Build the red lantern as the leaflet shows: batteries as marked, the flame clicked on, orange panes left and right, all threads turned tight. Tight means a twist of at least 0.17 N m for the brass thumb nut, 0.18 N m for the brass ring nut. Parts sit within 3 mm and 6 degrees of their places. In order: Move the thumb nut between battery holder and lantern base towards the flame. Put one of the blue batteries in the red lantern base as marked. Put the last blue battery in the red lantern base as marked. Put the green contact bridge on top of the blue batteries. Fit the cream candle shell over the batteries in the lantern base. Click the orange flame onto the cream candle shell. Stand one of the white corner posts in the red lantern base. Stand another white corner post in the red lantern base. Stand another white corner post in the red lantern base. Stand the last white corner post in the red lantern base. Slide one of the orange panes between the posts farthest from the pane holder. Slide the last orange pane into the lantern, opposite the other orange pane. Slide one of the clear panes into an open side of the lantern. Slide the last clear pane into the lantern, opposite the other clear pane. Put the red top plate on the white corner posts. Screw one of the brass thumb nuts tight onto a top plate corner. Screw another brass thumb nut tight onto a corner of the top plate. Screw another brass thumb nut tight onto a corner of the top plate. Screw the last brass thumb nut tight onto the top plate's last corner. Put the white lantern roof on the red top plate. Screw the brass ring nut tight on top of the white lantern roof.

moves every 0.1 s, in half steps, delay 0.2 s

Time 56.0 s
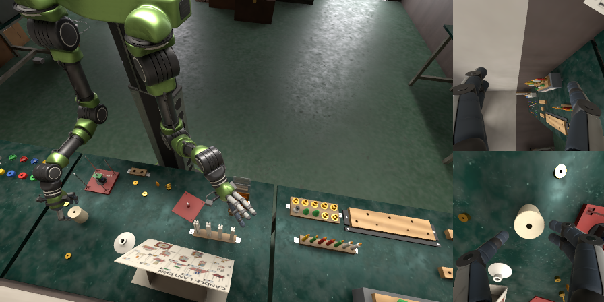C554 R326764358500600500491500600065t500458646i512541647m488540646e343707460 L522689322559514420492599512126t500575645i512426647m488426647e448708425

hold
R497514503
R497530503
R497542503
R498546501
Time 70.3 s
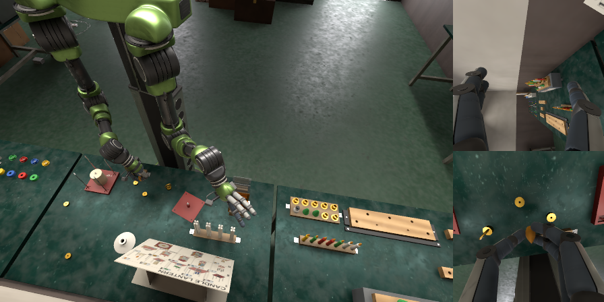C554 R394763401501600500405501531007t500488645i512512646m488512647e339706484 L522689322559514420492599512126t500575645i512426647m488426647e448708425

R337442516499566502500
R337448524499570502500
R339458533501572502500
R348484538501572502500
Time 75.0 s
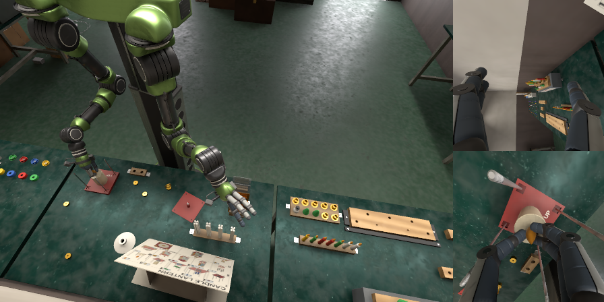C554 R338763408499600500460500592004t500489645i512511645m488510646e357700506 L522689322559514420492599512126t500575645i512426647m488426647e448708425

Rt500497500i500504500m500504500
Rt500494500i500506500m500506500
Rt500493500i500507501m500507500
Rt500495500i500504501m500505500
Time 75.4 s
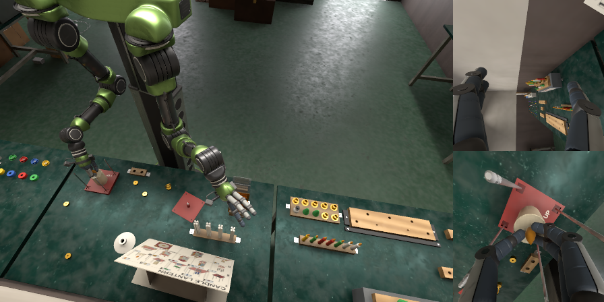C554 R337763408500600500461500592010t500486645i512513645m488513646e358700506 L522689322559514420492599512126t500575645i512426647m488426647e448708425

hold
hold
R501492502
R499478502
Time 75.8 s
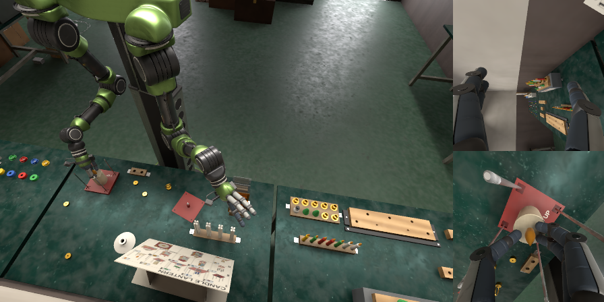C554 R337763408500600500460500592022t500480645i512519646m488519646e358700506 L522689322559514420492599512126t500575645i512426647m488426647e448708425

R499464502
R500454500
R500446500
R500434500
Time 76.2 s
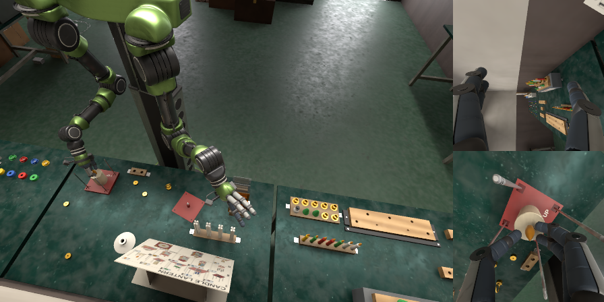C554 R338759408500600500460500592022t500480645i512519646m488519646e358700506 L522689322559514420492599512126t500575645i512426647m488426647e448708425

R498418501
R498400501
R498402501
R499430502
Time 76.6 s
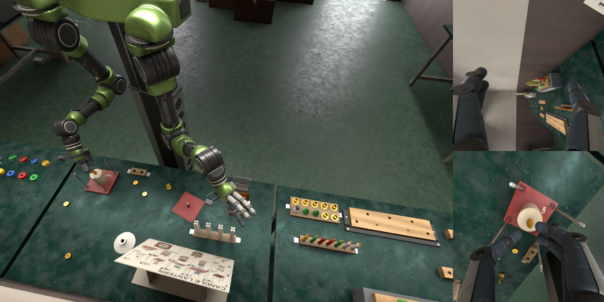C554 R337749408500600500460500592022t500480645i512519646m488519646e358700506 L522689322559514420492599512126t500575645i512426647m488426647e448708425

hold
hold
hold
hold
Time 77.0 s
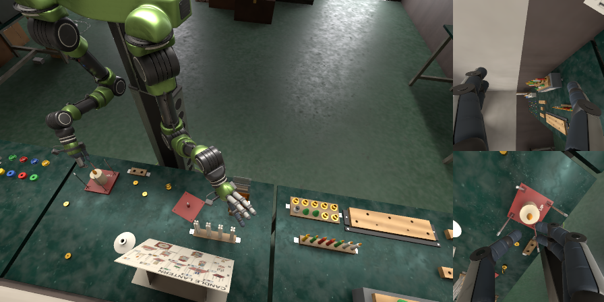C554 R337738408500600500460500592022t500480645i512519646m488519646e357700504 L522689322559514420492599512126t500575645i512426647m488426647e448708425

hold
B500501501
B499506506
B498513513
B496522521
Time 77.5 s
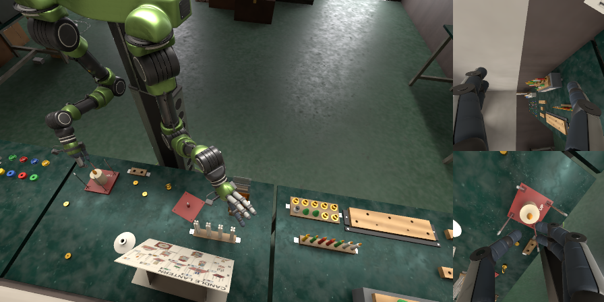C554 R338738408500600500460500592022t500480645i512519646m488519646e357701504 L523689322559514421492599512126t500575645i512426647m488426647e448708425

B495530529
B493537537
B491543543
B490549549
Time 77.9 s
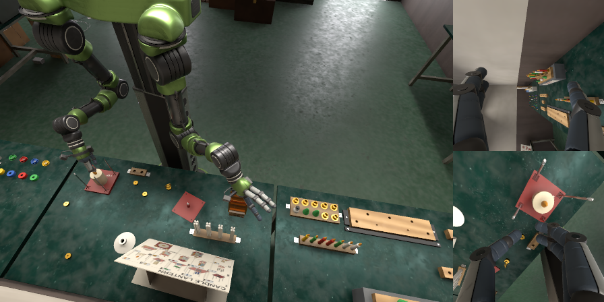C554 R352738401500600500454500589022t500480645i512519646m488519646e363701499 L542689329565514425491599511126t500575645i512426647m488426647e459708425

B489553554
B488557558
B487561561
B486564564
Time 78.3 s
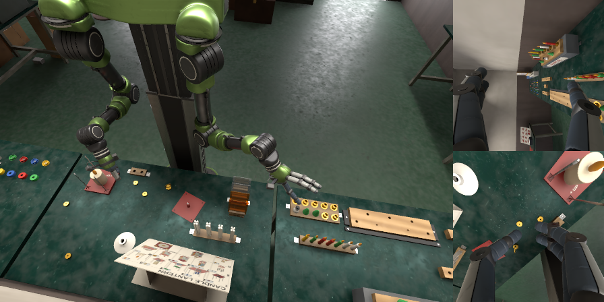C554 R384738389500600500441500581022t500480645i512519646m488519646e380701489 L584689347575514436490599510126t500575645i512426647m488426647e484708430

B486565566
B486566566
B486565565
B486563564
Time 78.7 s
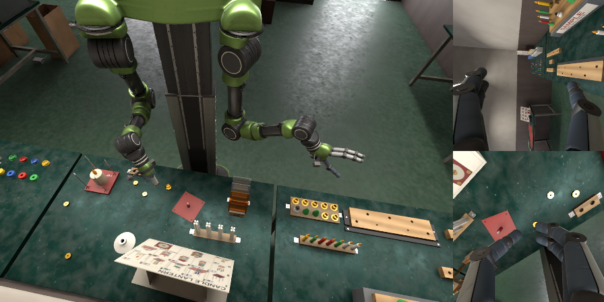C554 R428738382500600500426500568022t500480645i512519646m488519646e403701479 L632689379586514451488599507126t500575645i512426647m488426647e517708441

B487561562
B488558558
B489553553
B490547548
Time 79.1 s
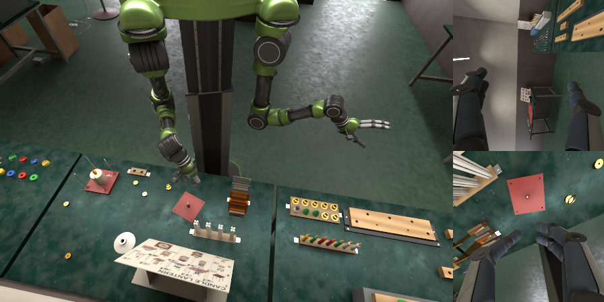C554 R466738383500600500416500554022t500480645i512519646m488519646e428701474 L667689415593514466487599505126t500575645i512426647m488426647e548708459

B492541542
B493535535
B495528528
B496520520
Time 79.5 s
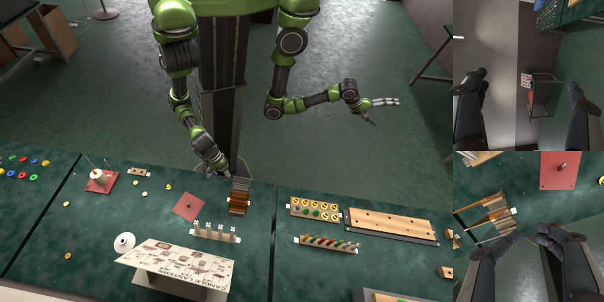C554 R501738390500600500409500540022t500480645i512519646m488519646e448701474 L695689453597514482486599503126t500575645i512426647m488426647e568708476

B498512512
hold
hold
R496500493500502500500t500498500i500501500m500501500
